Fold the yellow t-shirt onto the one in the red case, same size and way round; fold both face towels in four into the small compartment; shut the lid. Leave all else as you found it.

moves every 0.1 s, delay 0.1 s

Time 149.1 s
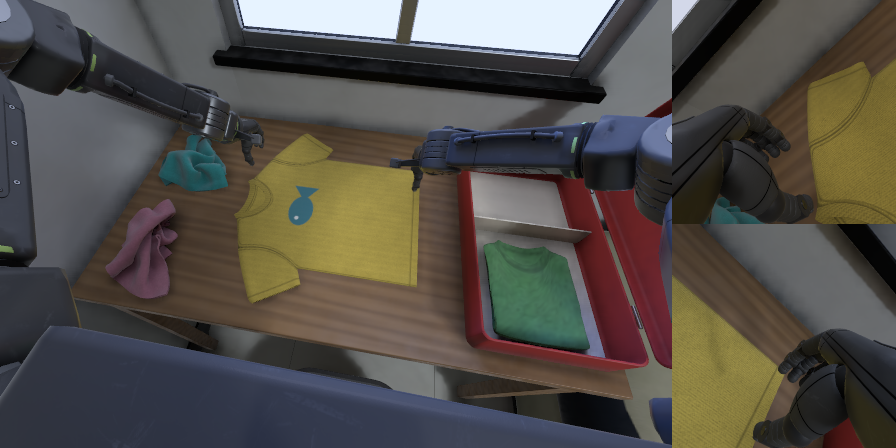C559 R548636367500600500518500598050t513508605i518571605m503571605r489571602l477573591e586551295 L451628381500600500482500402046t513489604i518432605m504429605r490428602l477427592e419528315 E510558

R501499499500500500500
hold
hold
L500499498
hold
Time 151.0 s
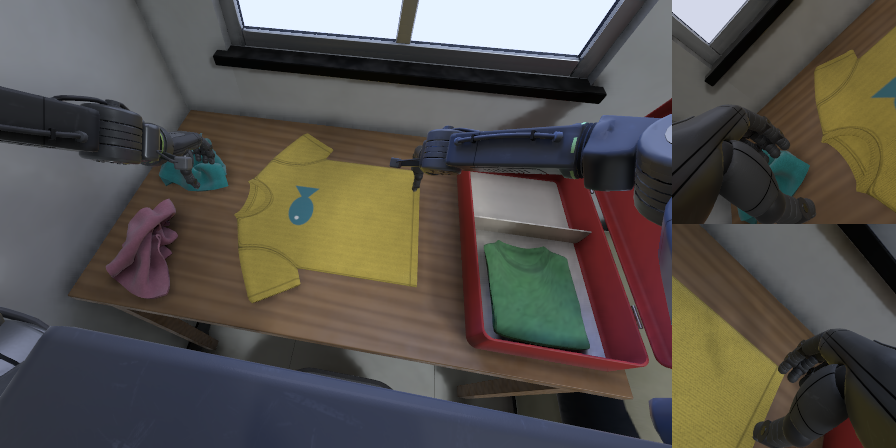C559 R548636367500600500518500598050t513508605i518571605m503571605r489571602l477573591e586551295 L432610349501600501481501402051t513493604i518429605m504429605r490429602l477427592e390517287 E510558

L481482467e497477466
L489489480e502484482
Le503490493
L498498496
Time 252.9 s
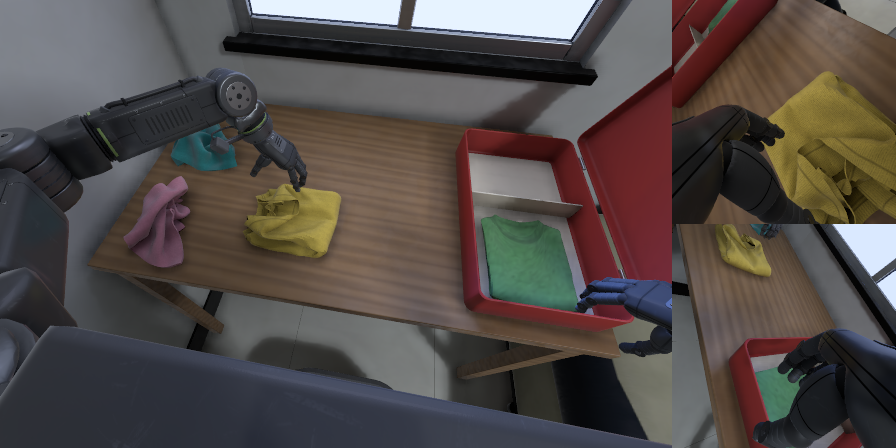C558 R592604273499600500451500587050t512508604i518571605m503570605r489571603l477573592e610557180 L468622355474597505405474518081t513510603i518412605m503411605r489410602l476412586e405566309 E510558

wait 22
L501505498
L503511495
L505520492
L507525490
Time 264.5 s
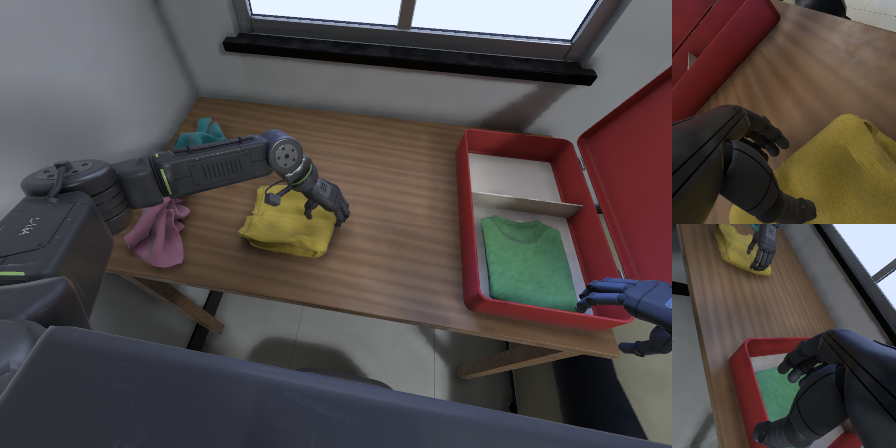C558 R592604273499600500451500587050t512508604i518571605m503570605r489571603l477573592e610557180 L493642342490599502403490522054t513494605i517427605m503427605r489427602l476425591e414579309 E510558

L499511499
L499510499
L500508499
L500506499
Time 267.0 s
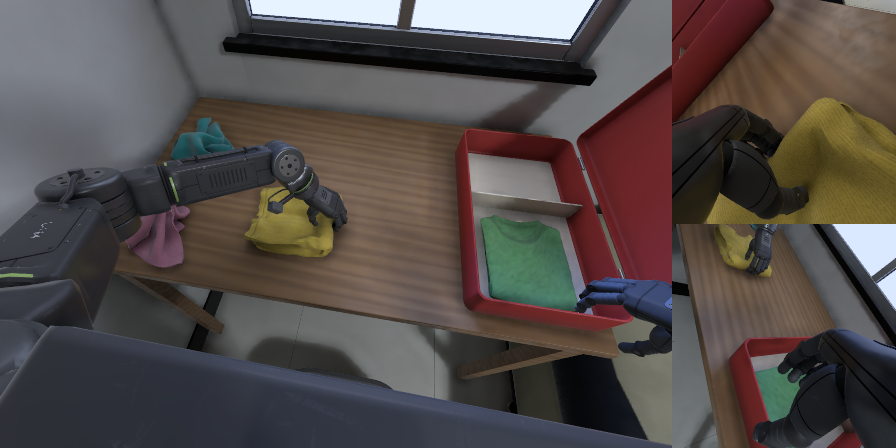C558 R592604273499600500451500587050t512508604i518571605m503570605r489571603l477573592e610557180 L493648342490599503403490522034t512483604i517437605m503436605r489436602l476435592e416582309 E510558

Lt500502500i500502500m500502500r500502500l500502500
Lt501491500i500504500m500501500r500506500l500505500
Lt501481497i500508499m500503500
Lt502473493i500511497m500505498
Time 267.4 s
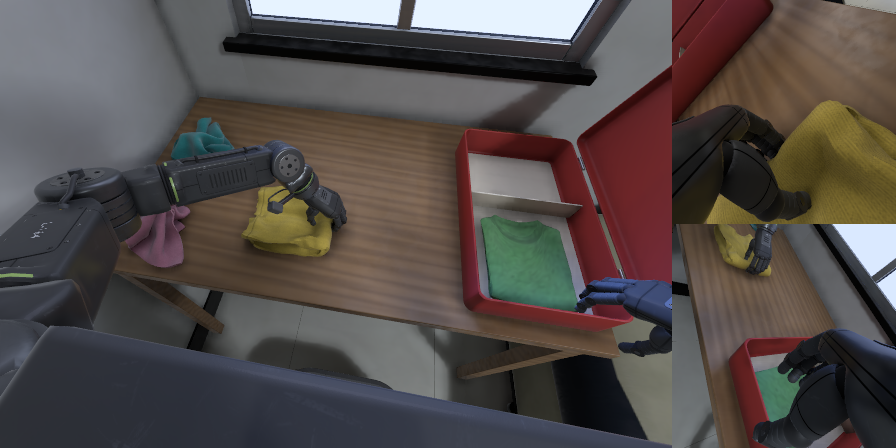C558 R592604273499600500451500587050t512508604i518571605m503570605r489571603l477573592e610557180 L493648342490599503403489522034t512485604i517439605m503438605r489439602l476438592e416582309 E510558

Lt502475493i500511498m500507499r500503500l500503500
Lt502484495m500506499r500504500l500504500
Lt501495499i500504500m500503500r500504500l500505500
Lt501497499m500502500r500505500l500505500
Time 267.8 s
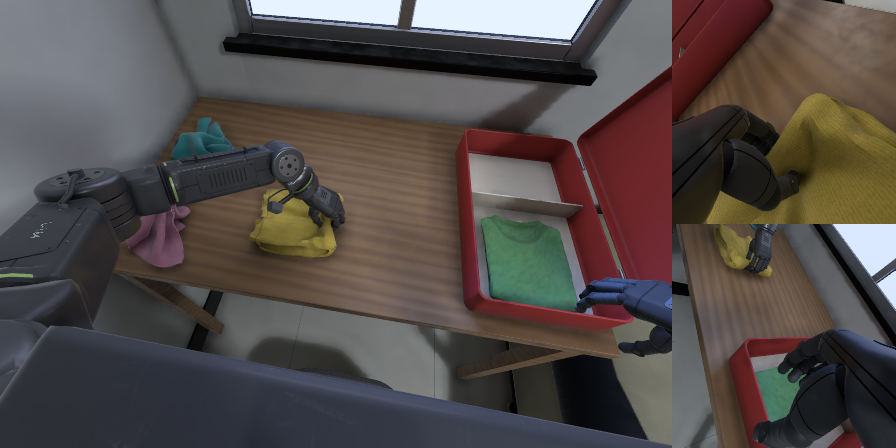C558 R592604273499600500451500587050t512508604i518571605m503570605r489571603l477573592e611557180 L493648342490599503403490522010t513468601i517446604m503444604r489443603l476442592e416582309 E510558

Lt500499501i500503500
Lt500497500
Lt501490497i500507498m500503500r500502499l501502500
Lt502485494i500510497m500505499r500503499
Lt502484494i500511497m500505499l500502500
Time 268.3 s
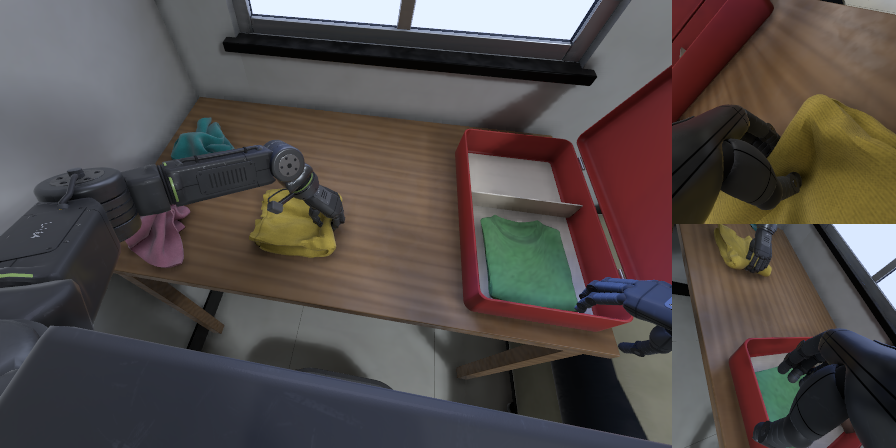C558 R592604273499600500451500587050t512508604i518571605m503570605r489571603l477573592e610557180 L493648342490599503403490522010t513469602i517446605m503446604r489447603l477446592e416582309 E510558

Lt502484494m500504499r500503500l500502500
Lm500504499
Lt502483493i499512496m500505499r500503500l500502500
Ll500502500
Lr500503500
hold
Li500513496l500501500
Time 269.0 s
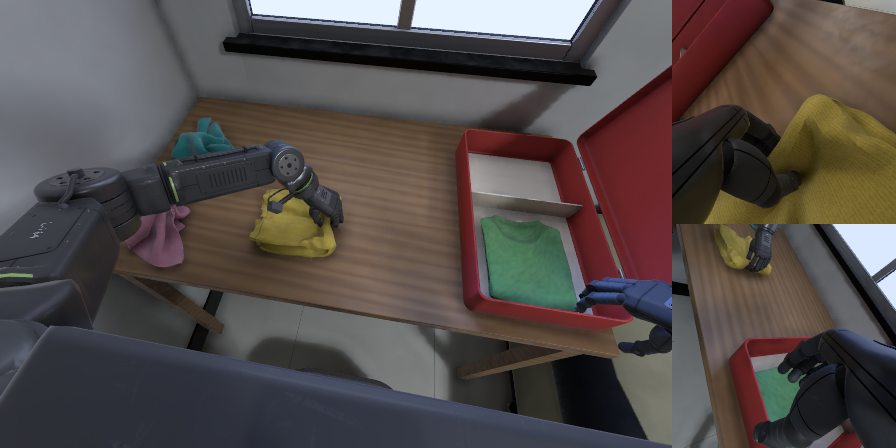C558 R592604273499600500451500587050t512508604i518571605m503570605r489571603l477573592e611557180 L493648342490599503403490522007t513468603i517447605m503449604r489451603l477450592e416582309 E510558

Lm500505498
Lt502482492
Lr500502499l500501500
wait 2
L498498499e498496501
L497493499500500499500
L496485500499500498500
L495479500
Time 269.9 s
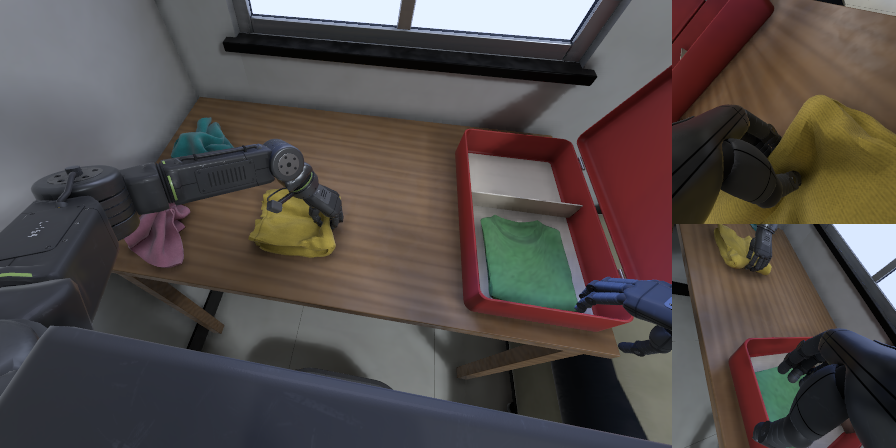C558 R592604273499600500451500587050t512508604i518571605m503570605r489571603l477573592e610557180 L492647342490599503403490522006t513467603i518448605m503449604r489452602l477451592e415581309 E510558

L494473500499500497500m501505499
L493471500t502481492i499513496
L492469500499500497500r500502500l500501500
L491467501499500497500m500505498
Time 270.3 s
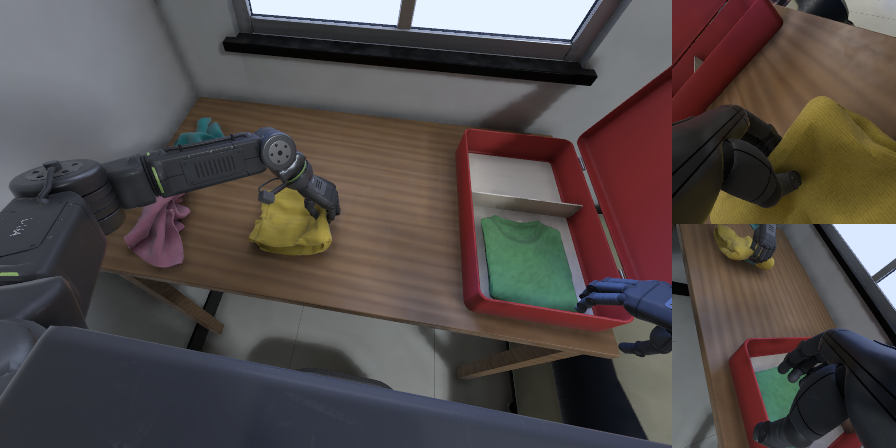C558 R592604273499600500451500587050t512508604i518571605m503570605r489571603l477573592e610557180 L491639342493600502403493522006t513467603i518448605m504450605r489452602l477451592e412578309 E510558

L491465502i499514495m500506498
L490465502499500498500t502480491r501502500l500501500
L491465502499499498500e489484499
L490465502499499497500e489483499
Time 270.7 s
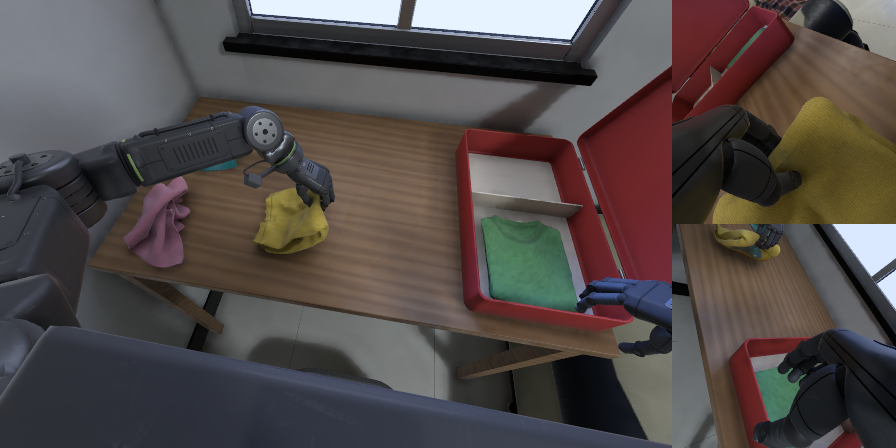C558 R592604273499600500451500587050t512508604i518571605m503570605r489571603l477573592e610557180 L488628343496600501403496522006t513467603i518448606m503450605r489453603l477452592e407574308 E510558

L491464502499499497500i499515495
L491464502499498497500
L493464502499496497500
L494464501499495496500l500501500
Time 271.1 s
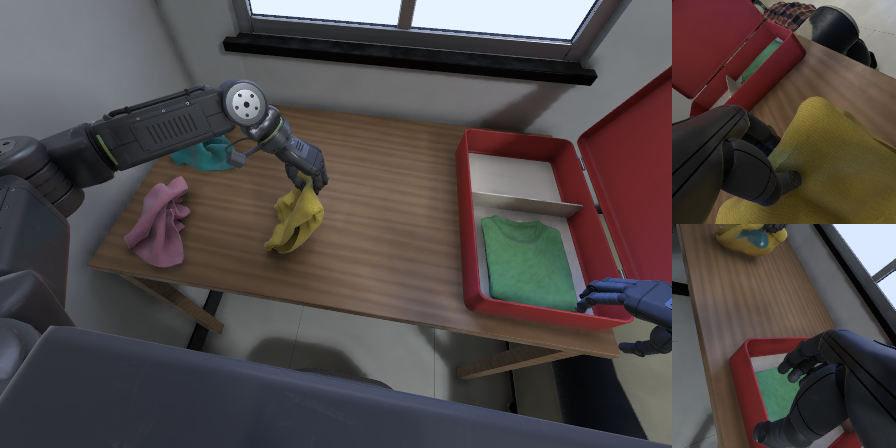C558 R592604273499600500451500587050t512508604i518571605m503570605r489571603l477573592e610557180 L485615344499600500402499521006t513467603i517448606m503450605r490454603l477453592e404568307 E510558

L495463501500493496500r500502499
L496464502500492496500
L499465502500489495500
L501467502500487495500
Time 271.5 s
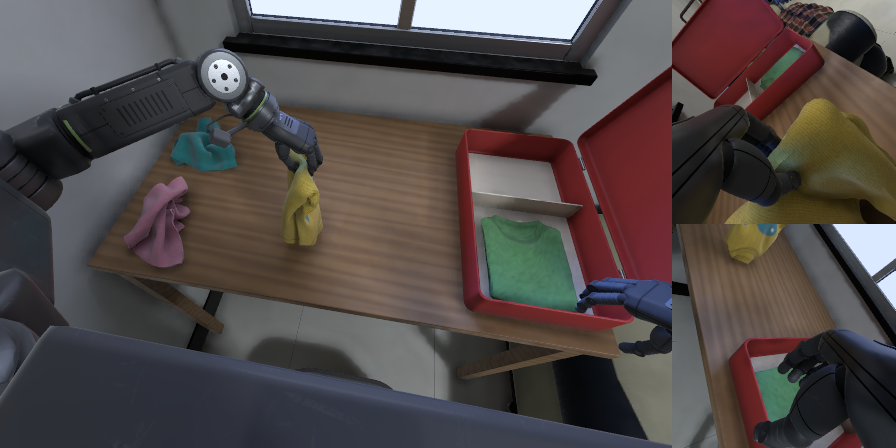C558 R592604273499600500451500587050t512508604i518571605m503570605r489571603l477573592e610557180 L484603345504600500401504513006t513467603i517448606m503450605r490455602l477454592e400564306 E510558

L504472502500485496500
L506477502500484497500m500506497
L508483502501484497500t503479491
L509487502501484497500
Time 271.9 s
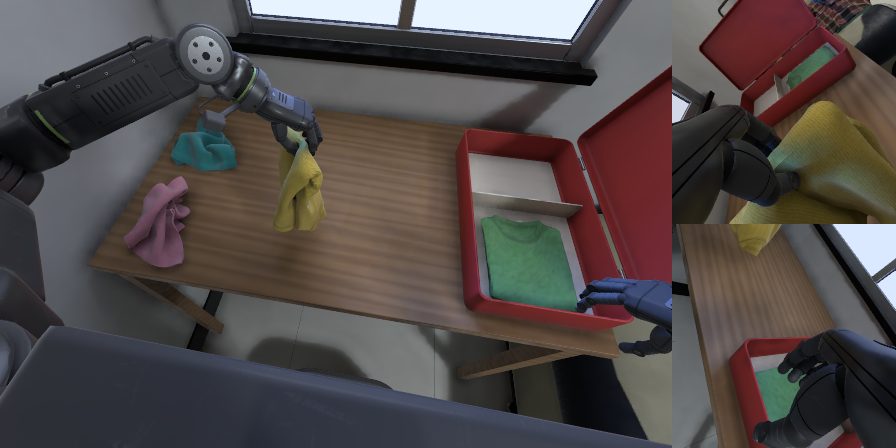C558 R592604273499600500451500587050t512508604i518571605m503570605r489571603l477573592e611557180 L485593346508600501400508496006t512467603i517448606m503450605r490455602l477454592e398561305 E510558

L510490502502484497500e497492499
L510491502502483498500
L510492501502483498500i500516494
L511492501501483498500
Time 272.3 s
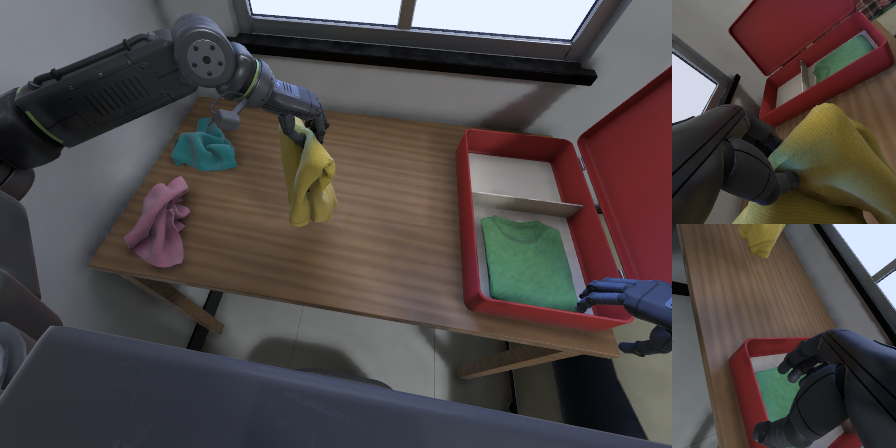C558 R592604273499600500451500587050t512508604i518571605m503570605r489571603l477573592e611557180 L488589347511599504403511477006t511467603i517448606m503450605r490455602l477454592e397558305 E510558

L511493501501483498500m501507497
L511492501501484498500
L510492501502484498500
L510492501502483498500
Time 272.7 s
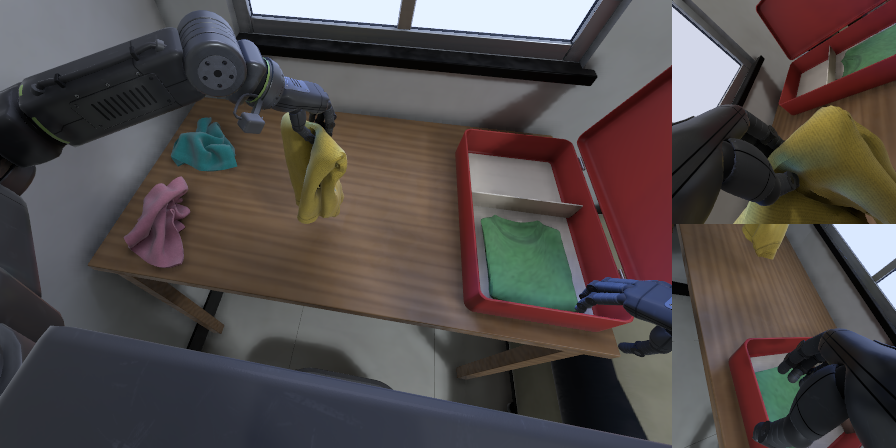C558 R592604273499600500451500587050t512508604i518571605m503570605r489571603l477573592e611557180 L492587348511599508410513458005t510467603i518448606m504450605r490455602l477454592e398557306 E510558

L510493501502483498500
L511493501502483498500
L511493502501483498500
L511492502501483498500
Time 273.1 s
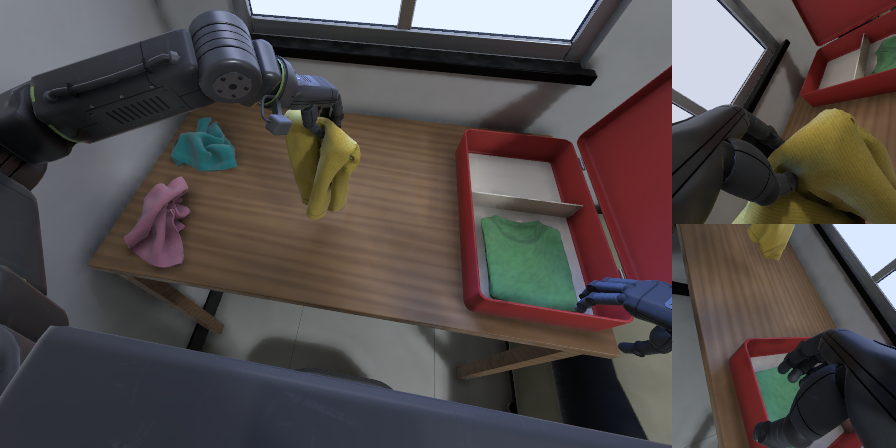C558 R592604273499600500451500587050t512508604i518571605m503570605r489571603l477573592e611557180 L496584349511599512421516441005t510467603i518449606m504450605r490455602l477454592e401557308 E510558

L511492501501483498500l500501500
L511492501502484499500
L510493501502484499500e519495512
L510493502502483498500e519490512
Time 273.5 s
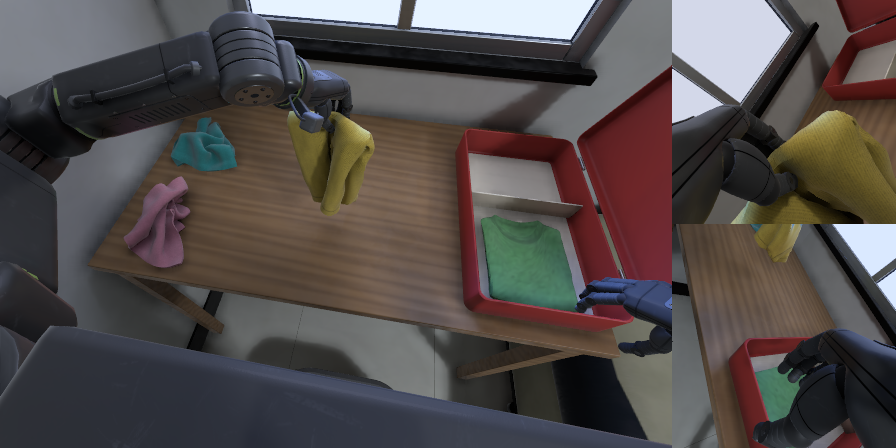C558 R592604273499600500451500587050t512508604i518571605m503570605r489571603l477573592e610557180 L500582350511598515435518427005t509467603i518449606m504450605r490455602l477455592e407557312 E510558

L510493501502483498500e520485512
L511492501501483498500e520483512
L510492501501484499500e522479512
L511492501501484499500e522476511
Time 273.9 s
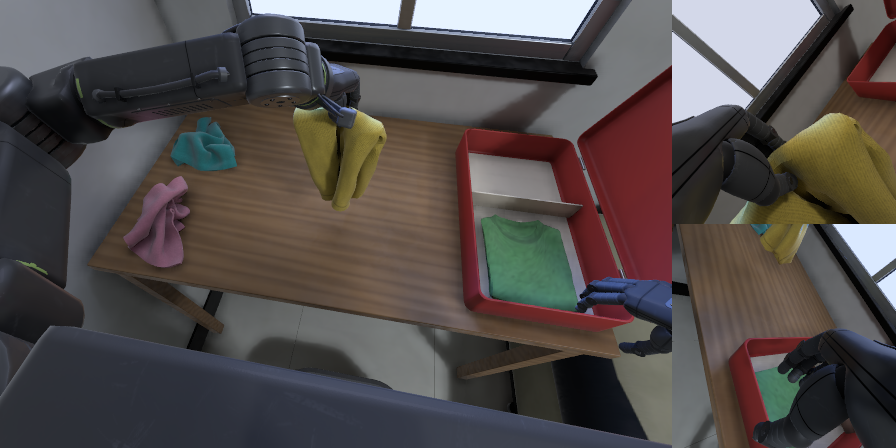C558 R592604273499600500451500587050t512508604i518571605m503570605r489571603l477573592e610557180 L504579350509598519451521415005t509467603i518449606m504450605r490455602l477455592e413553316 E510558

L511493501502483499500e525465510
L511492501502484498500e526455507
L508494501501486499500e522454503
L505495501501489499500e518461500
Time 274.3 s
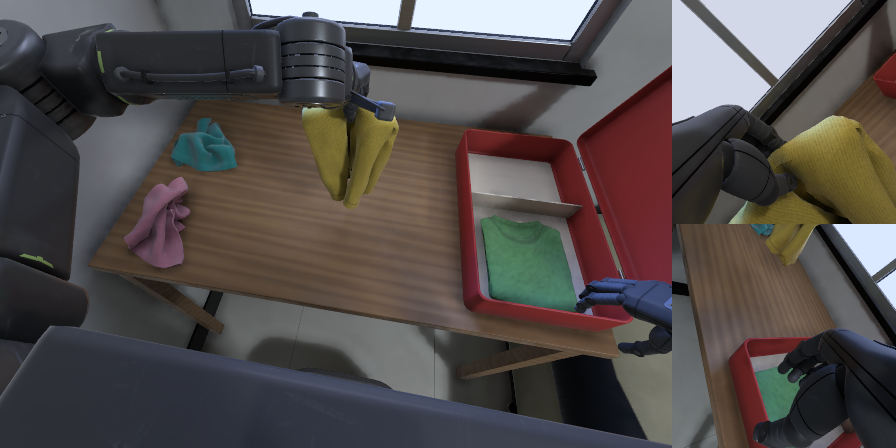C559 R592605273499600500451500587050t512508604i518571605m503570605r489571603l477573592e610557180 L508578351507597522469523408005t508467603i518449606m504450605r490455602l477455592e421542319 E510558

L502496501
hold
L499498499500499500500
hold
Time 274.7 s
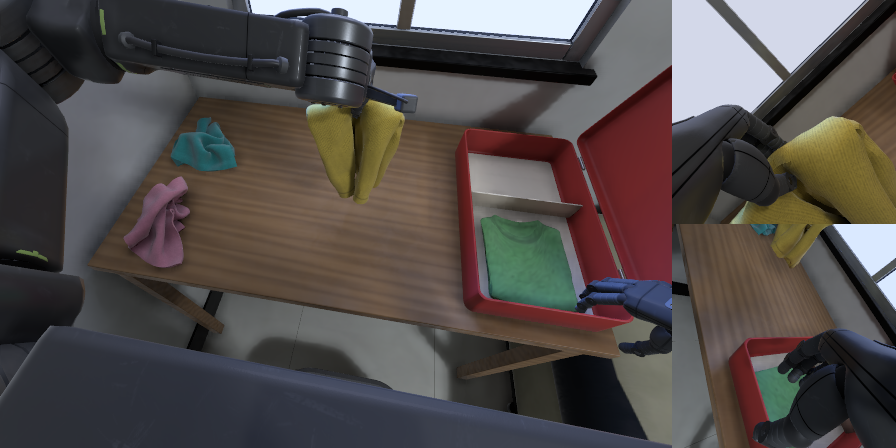C558 R591604273499600500451500587050t512508604i518571605m503570605r489571603l477573592e610557180 L509576352505597524478524405005t508467603i518449606m504450605r490455602l477455592e425532319 E510558

hold
hold
L499500499
hold
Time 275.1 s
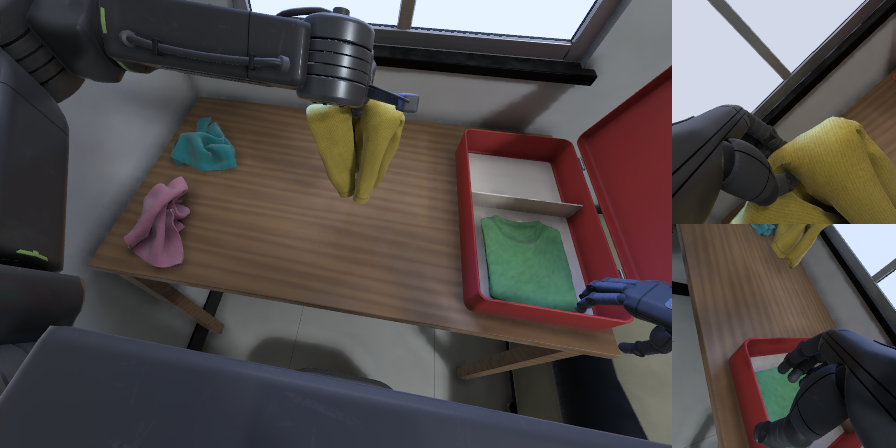C558 R592604273499600500451500587050t512508604i518571605m503570605r489571603l477573592e610557180 L510576352505597524479524405005t508467603i518450606m504450605r490455602l477455592e426532319 E510558

hold
hold
hold
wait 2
L498501504501500499500e501495499
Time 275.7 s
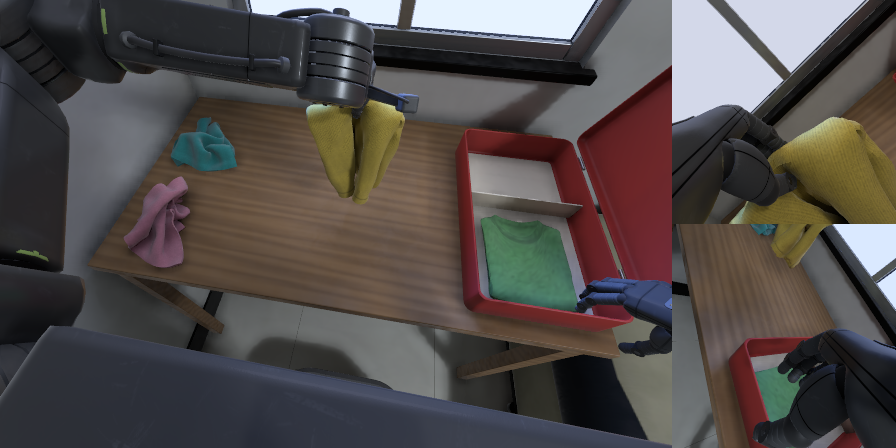C558 R592604273499600500451500587050t512508604i518571605m503570605r489571603l477573592e610557180 L510576352505597524479524405005t508467603i518450606m504450605r490455602l477455592e426532319 E510558

L498504511503500499500e502490498
L498508520506499499500e503491499
L497510526508499499500e502498500
L497512530509499498500e501506502
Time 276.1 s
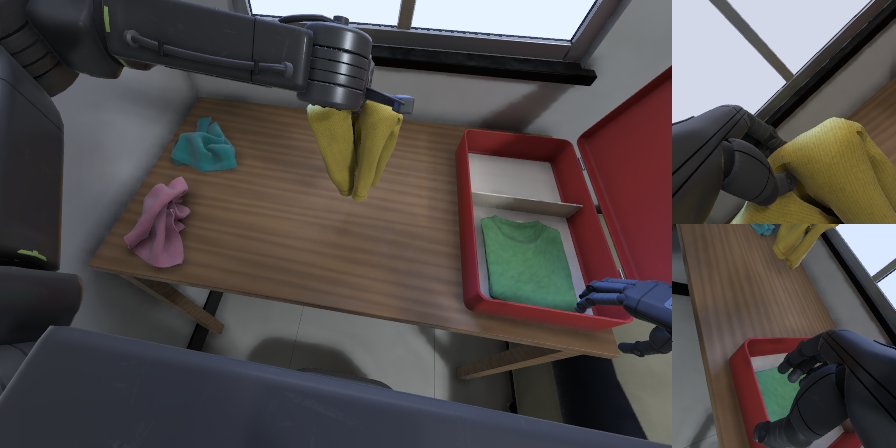C558 R592604273499600500451500587050t512508604i518571605m503570605r489571603l477573592e610557180 L510578357506596527479528406005t508467603i518450606m504450605r490455602l477455592e426530319 E510558

L497512532509499498500
L497513532510499498500
L497513531510499498500
L497513531510499498500
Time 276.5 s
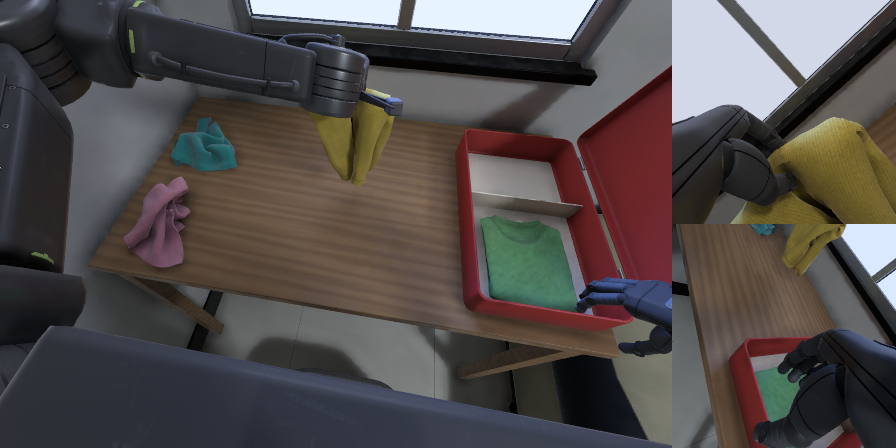C558 R592604273499600500451500587050t512508604i518571605m503570605r489571603l477573592e610557180 L509582368507592538481538410005t508467603i518449606m504450605r490455602l477455592e427533320 E510558

L498513531510500498500
L497513532510499498500e506516504
L497513532510499497500e508516504
L497513532510499497500e509517504
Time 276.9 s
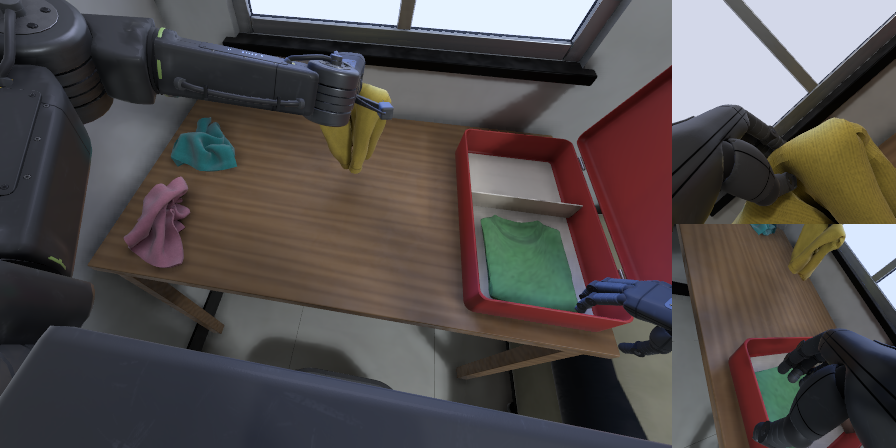C559 R592604273499600500451500587050t512508604i518571605m503570605r489571603l477573592e610557180 L509587380509588548483548414005t508467603i518449606m504450605r490455602l477455592e429539321 E510558

L497513532510500498500e510518504
L497513532510500498500
L497512531510499498500
L498511526509499498500
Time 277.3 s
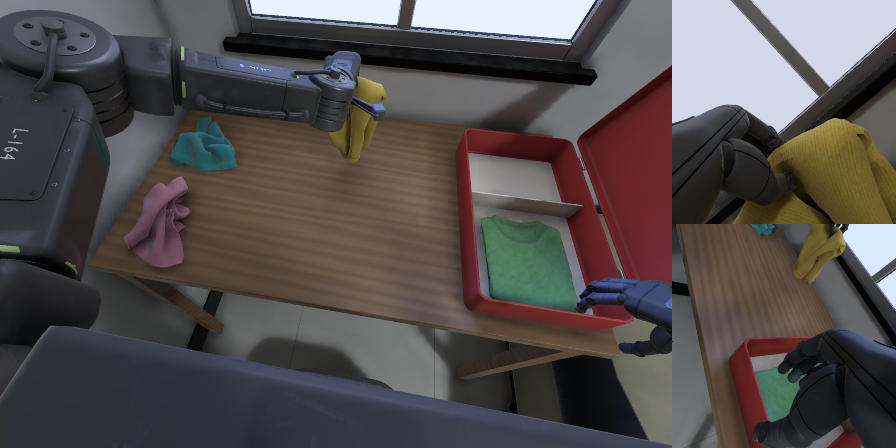C559 R592604273499600500451500587050t512508604i518571605m503570605r489571603l477573592e610557180 L508592392511582557484558420004t508467603i518449606m504450605r490455602l477455592e431544322 E510558

L498508519507499498500
L498504511
L499501504502500499500
L499499501
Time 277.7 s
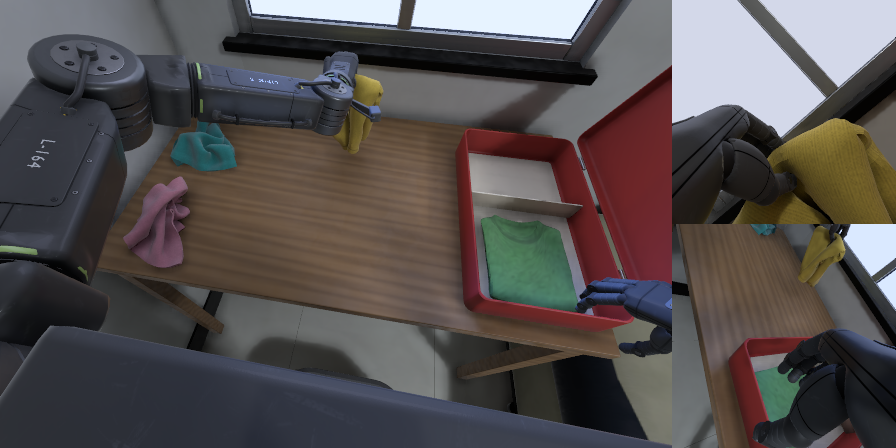C559 R591604273499600500451500587050t512508604i518571605m503570605r489571603l477573592e610557180 L508594398512577563486564424004t509467603i518449606m504450605r490455602l477455592e434550323 E510558

hold
hold
hold
hold
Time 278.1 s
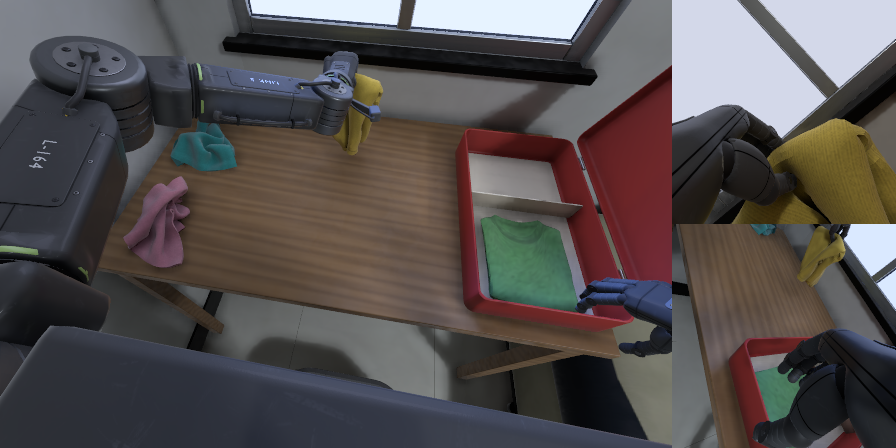C559 R592604273499600500451500587050t512508604i518571605m503570605r489571603l477573592e610557180 L508594399512577563486564424004t509467603i518449606m504450605r490455602l477455592e434550323 E510558

hold
L498499499
hold
hold
hold
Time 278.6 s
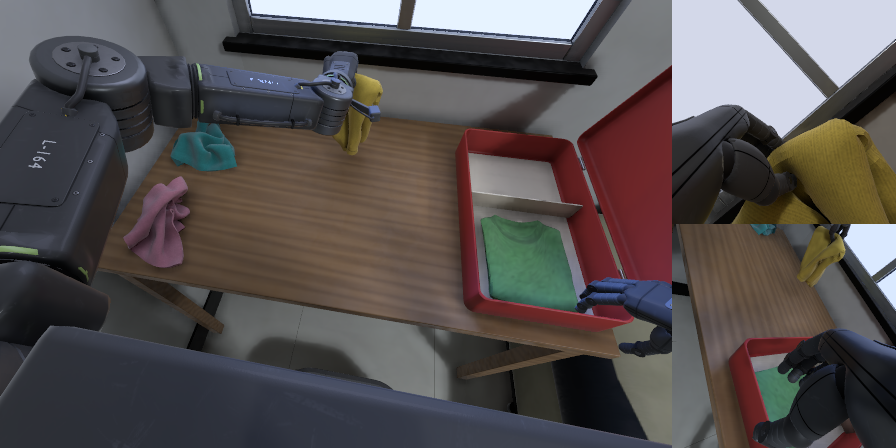C559 R592604273499600500451500587050t512508604i518571605m503570605r489571603l477573592e610557180 L508594399512577563486564424004t509467603i518449606m504450605r490455602l477455592e434550323 E510558

hold
hold
hold
hold
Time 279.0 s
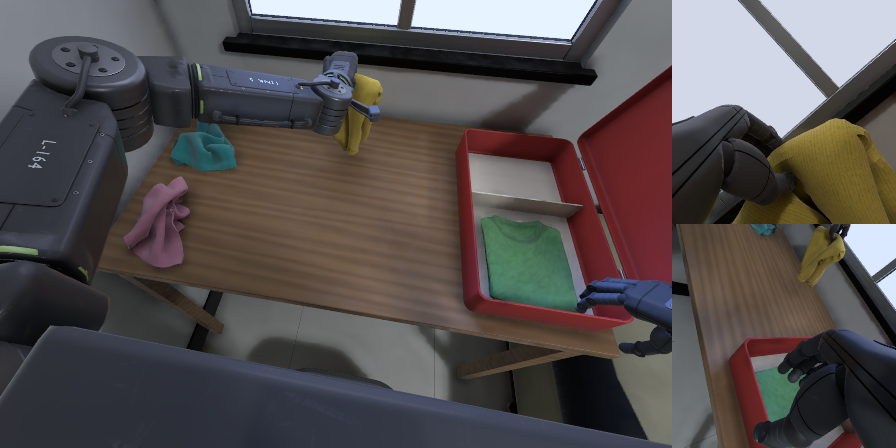C559 R592604273499600500451500587050t512508604i518571605m503570605r489571603l477573592e610557180 L508594399512577563486564424004t509467603i518449606m504450605r490455602l477455592e434550323 E510558

hold
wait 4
L496510482e495502499
L494520464e487508497
L490528448e483510496
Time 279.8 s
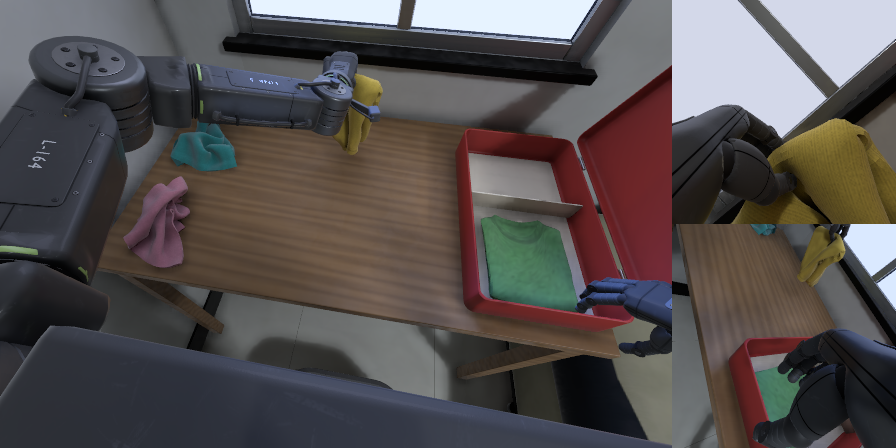C559 R591604273499600500451500587050t512508604i518571605m503570605r489571603l477573592e610557180 L508595398512577563486564424004t509466603i518449606m504450605r490455602l477455592e434550323 E510558

L489529442498500500500
L488529442496501501500
L489531444493502502500
L489533448492503502500e488512495
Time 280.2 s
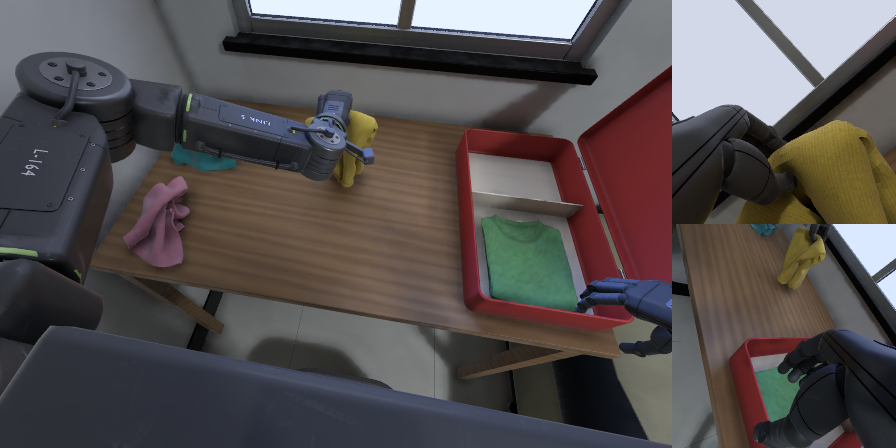C558 R592604273499600500451500587050t512508604i518571605m503570605r489571603l477573592e610557180 L505604379512578562486563424004t509467603i518449606m504450605r490455602l477455592e427554321 E510558

L490535451491503502500
L492537455491503502500
L492539459491503502500
L492539463491503502500e497519495
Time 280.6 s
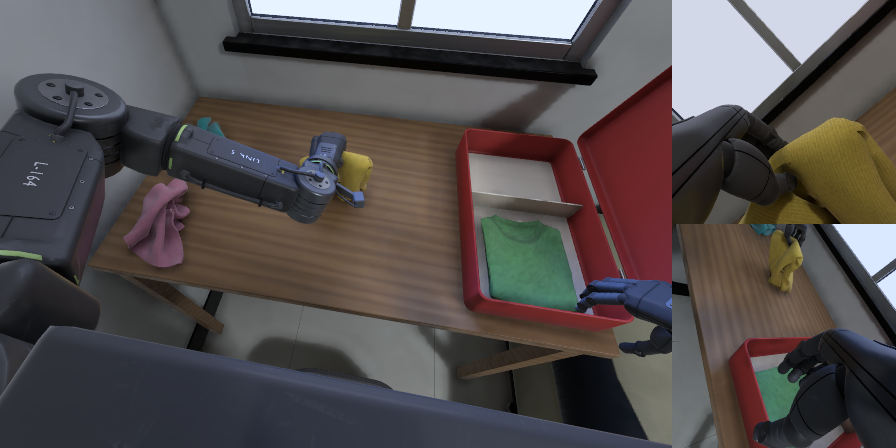C558 R592604273499600500451500587050t512508604i518571605m503570605r489571603l477573592e610557180 L501617362512583554481555419004t509467603i518449606m504450605r490455602l477455592e423559320 E510558

L492538466491502502500e498516496
L494537469492502501500e499519495
L495536472493501501500e497526492
L495533476495500501500e496529490
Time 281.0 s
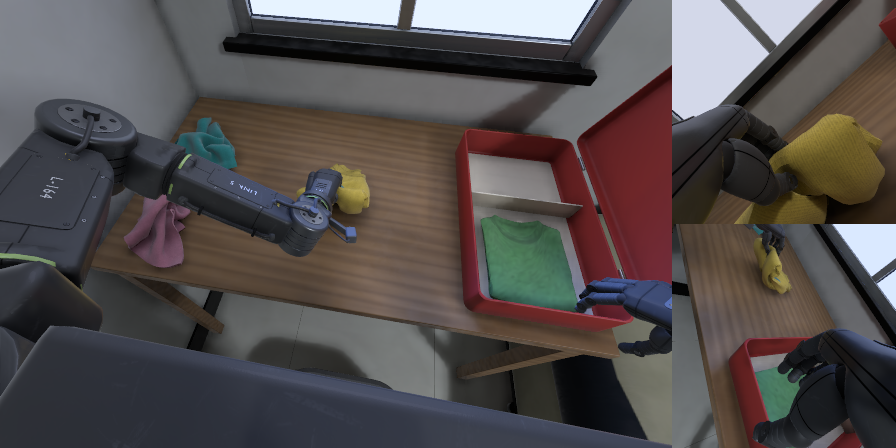C558 R592604273499600500451500587050t512508604i518571605m503570605r489571603l477573592e610557180 L499630350511589545478546414005t509467603i518449606m504450605r490455602l477455592e422565318 E510558

L495530479496500501500e496529489
L496524482496500501500e495525489
L497519486e496519491
L498511491
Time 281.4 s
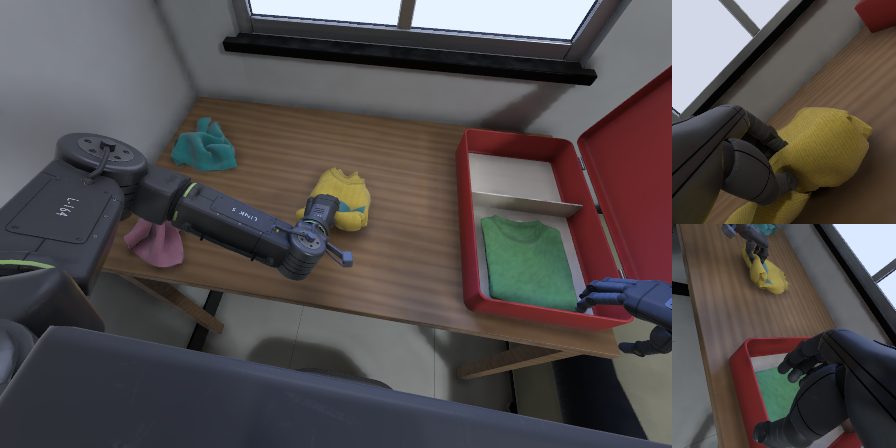C558 R592604273499600500451500587050t512508604i518571605m503570605r489571603l477573592e610557180 L497641342510591540477541412005t509467603i518450606m504450605r490455602l477455592e421575314 E510558

L499505495499500500500
L499501498
L499500499
hold
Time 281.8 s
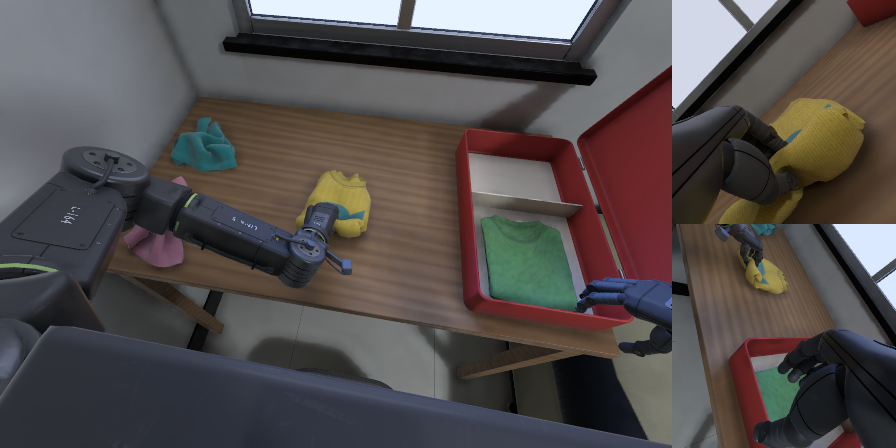C558 R592604273499600500451500587050t512508604i518571605m503570605r489571603l477573592e610557180 L497644340510592538477539411005t509467604i518450606m504450605r490455602l477455592e420578313 E510558

hold
L498501497500501500500
L498502494499503500500
L497503489499505500500
L497503486498507500500i499514495e490502494
L496503485498507500500t505480492i499513496m500506498
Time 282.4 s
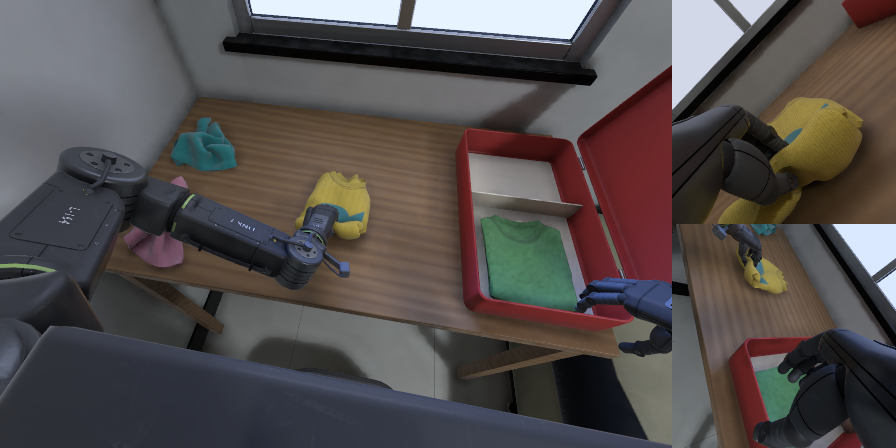C558 R592604273499600500451500587050t512508604i518571605m503570605r489571603l477573592e610557180 L497645339511592537474539412005t509467604i518450605m504450605r490455602l477455592e419578313 E510558

L497502487497506501500t505481492i499512496
L497501491496504501500t504486495i499510497m500504499r499500500l500498500
L499500494494502502500t503496498i500504498m500501499r500496500l500495500
L499499497493500502500t503506500i500498499m500497500r500492500l500494500
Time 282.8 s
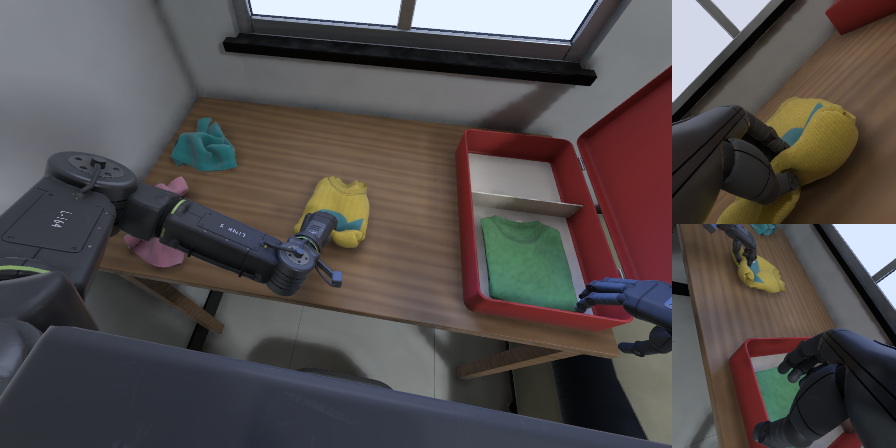C558 R592604273499600500451500587050t512508604i518571605m503570605r489571603l477573592e611557180 L496646334512593534467536413005t510468604i517450606m504451605r490455602l477455592e416578311 E510558

L500498498493500502500t503503500i500500499m500499500r500495500l500494500
L499498498493500502500t503508501i500494500m500493501r500490500l500491500
L499498498494500502500t502504500i500496500m500495501r500496500l500495500
L499498498494500503500t502509500i500491500m499490500r500493500l500492500
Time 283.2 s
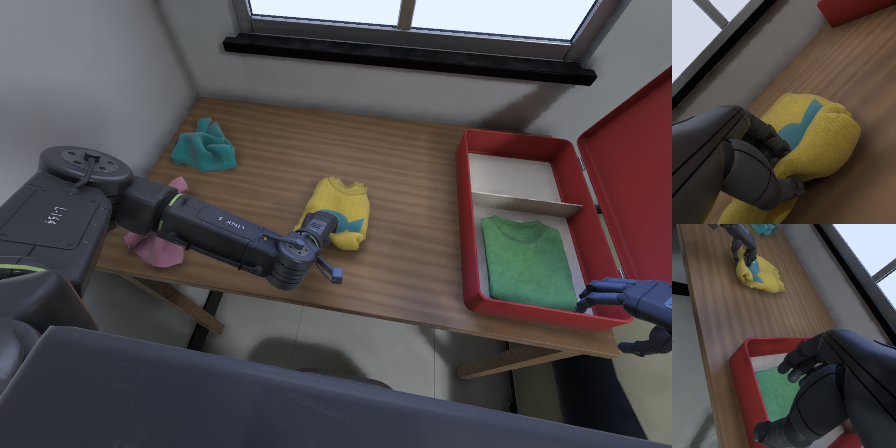C558 R592604273499600500451500587050t512508604i518571605m503570605r489571603l477573592e610557180 L496645333510596526466528410014t512474605i518447605m504448605r489448602l477447592e416576312 E510558

L499497498493500503500t500502500i500498500m500498500r500499500l500498500
L499497496492500503500t499505500i500495500m500495500r500494500l500493500
L499498494492500503500t499501500i500499500m500499500r500497500l500497500
L498497490491500503500t499506500i500494500m500494500r500493500l500493500
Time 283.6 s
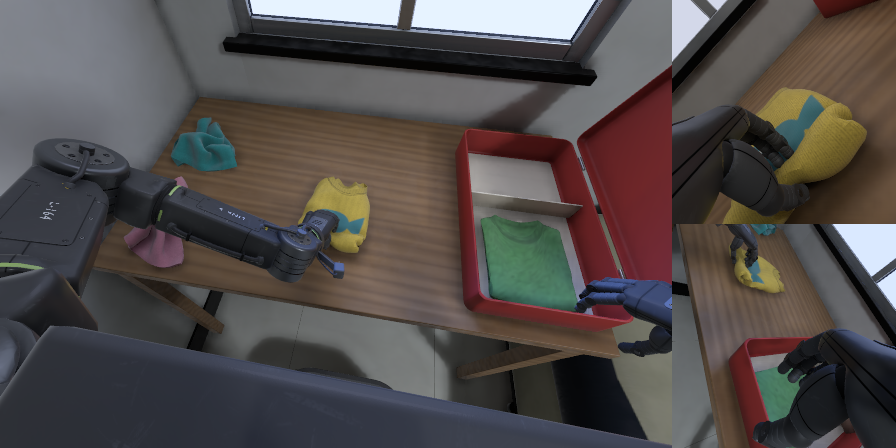C558 R592604273499600500451500587050t512508604i518571605m503570605r489571603l477573592e610557180 L496645332507598518465519408027t513480605i518441605m503441605r489442602l477440592e416574313 E510558

L497497487490500504500t500502500i500499500m500499500r500498500l500498500e502489505
L497497485489500504500t500506500i500494500m500494500r500494500l500494500
L496497484489500504500t500502500i500499500m500499500r500499500l500499500
L495497483490501503500t500506500i500494500m500494500r500495500l500495500
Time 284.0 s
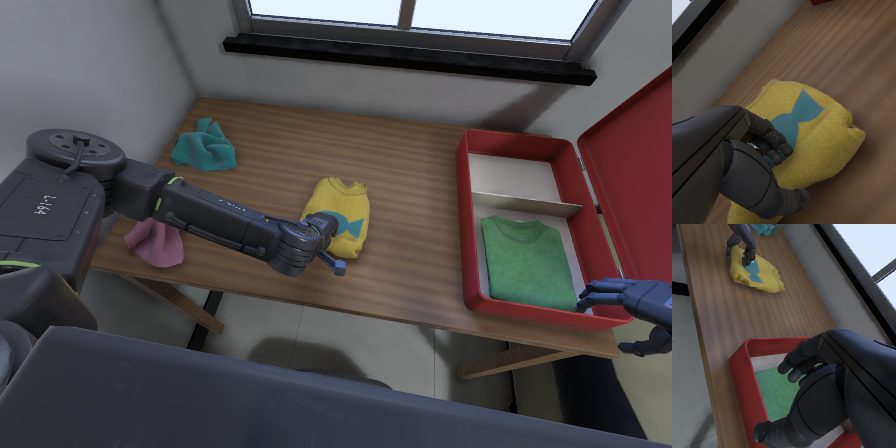C558 R592604273499600500451500587050t512508604i518571605m503570605r489571603l477573592e610557180 L495644328502600507465507407035t513485605i518437605m503437605r489436602l477434592e416571314 E510558

L494496482493502503500t500502500i500499500m500499500r500499500l500499500
L491495482494503502500t500504500i500495500m500495500r500495500l500496500
L488492484496504502500t500502500i500498500m500498500r500498500l500498500
L482484492498507500500t500503500i500497500m500497500r500497500l500497500
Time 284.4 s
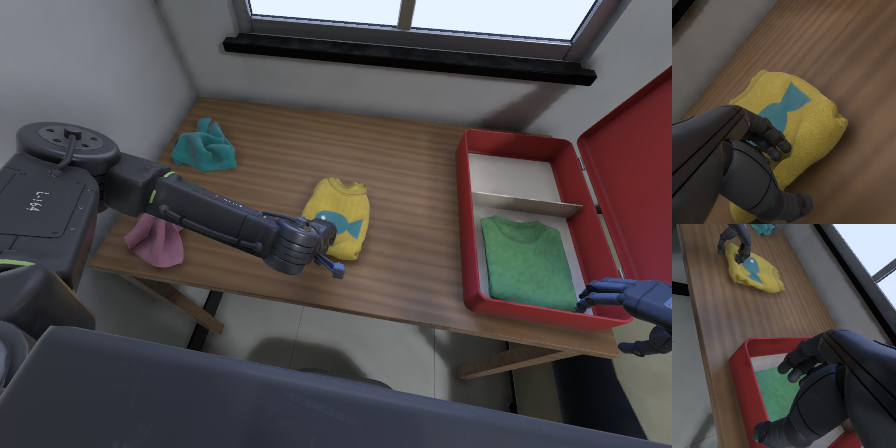C558 R592604273499600500451500587050t512508604i518571605m503570605r489571603l477573592e610557180 L493643322499600497463497407044t513489605i518433605m503432606r489432602l477431592e415569314 E510558

L477476500500509500500r500498500
L473471506501510499500t500502500i500498500m500498500r500498500l500498500e463470484
L472469509502510499500t500502500i500498500r500498500e463468481
L472469510503510498500
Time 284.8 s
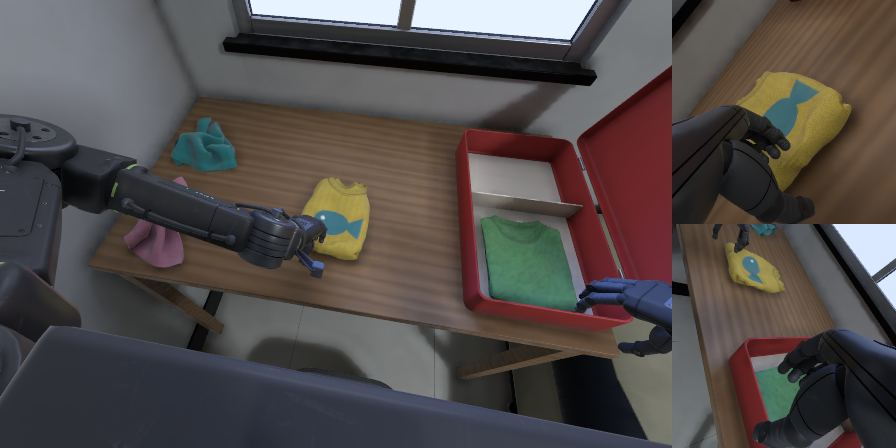C558 R592604273499600500451500587050t512508604i518571605m503570605r489571603l477573592e610557180 L486636321498600496454495411049t512492605i518430605m503430606r489429602l477427592e406562311 E510558

L473470509503509498500m500499500l500499500
L476474508502508499500
L482480506502506499500
L489488504501504500500
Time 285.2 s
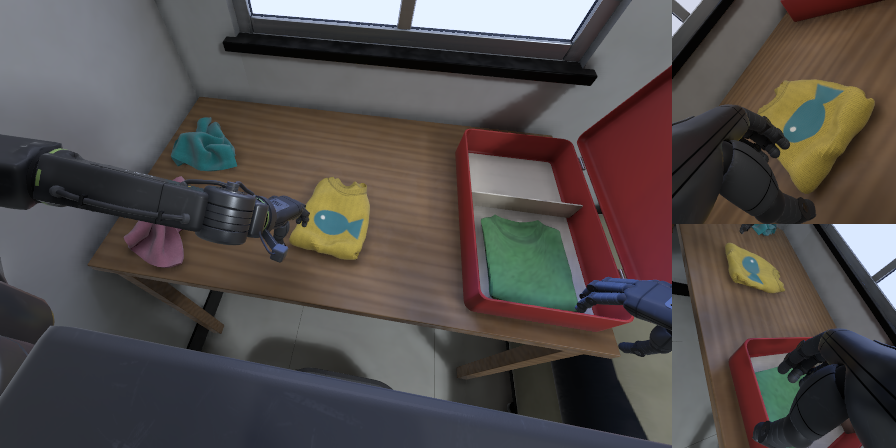C558 R592604273499600500451500587050t512508604i518571605m503570605r489571603l477573592e611557180 L477626324500600499444499417052t512493605i518428605m503428605r489428602l476425592e393553302 E510558

hold
hold
hold
hold
